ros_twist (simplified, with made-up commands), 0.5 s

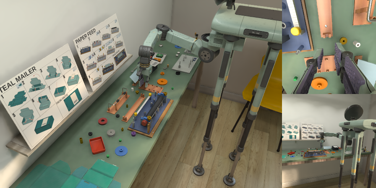R 557 308 881, 5 -5 -100, 100 -8 6, 25. Base. Camera -6 1540 1826, 34 -72 -61, -90 -43 0

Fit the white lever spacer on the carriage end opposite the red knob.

twist: {linear: {x: 0.130, y: -0.022, z: -0.040}, angular: {x: -0.12, y: 0.04, z: 1.24}}
gripper: {position: 0.025}
cmd_vel: {linear: {x: 0.000, y: 0.000}, angular: {z: 0.000}}
